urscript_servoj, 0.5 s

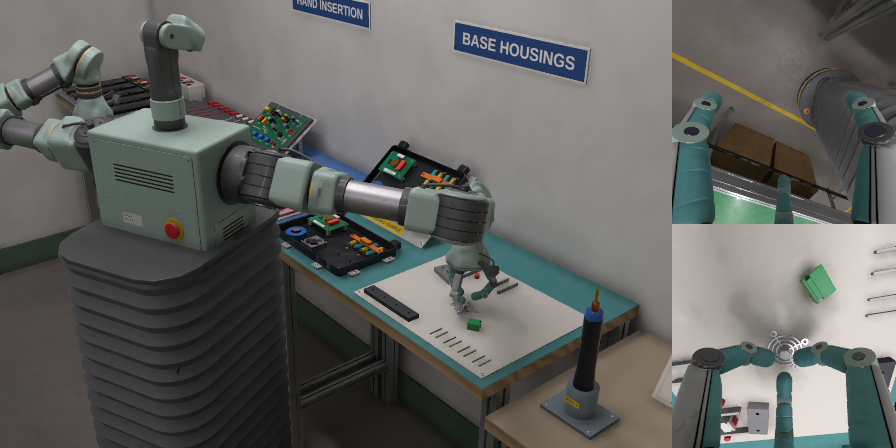R joints 59 87 -78 106 -122 86 60, 345 -515 807, 0 0 -100, -43 90 0, 23, tips 0 -20 132, 17 10 132, -17 10 133. L joints 113 97 -79 138 -128 151 -72, 219 420 1041, 0 0 -100, 56 -83 0, 142, tips 0 82 147, 71 -41 147, -71 -41 147. Torso joints 329. Base. Camera -1076 -988 1711, 78 44 -44, 48 -88 -2
servoj([1.0285, 1.5145, -1.3630, 1.8587, -2.1352, 1.4966, 1.0543]) # right
rq_move(213) # right
set_thumb([0.000, -0.020, 0.132]) # right
set_index([0.017, 0.010, 0.132]) # right
set_middle([-0.017, 0.010, 0.133]) # right
servoj([1.9741, 1.6862, -1.3781, 2.4116, -2.2261, 2.6304, -1.2494]) # left
rq_move(0) # left
set_thumb([0.000, 0.082, 0.147]) # left
set_index([0.071, -0.041, 0.147]) # left
set_middle([-0.071, -0.041, 0.147]) # left
set_torso([0.329])
set_base([0.000, 0.000, 0.0000])

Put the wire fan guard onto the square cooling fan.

servoj([0.9909, 1.5030, -1.3813, 1.8483, -2.1329, 1.4223, 1.0912]) # right
rq_move(212) # right
set_index([0.018, 0.010, 0.133]) # right
set_base([0.000, 0.000, -0.0001])
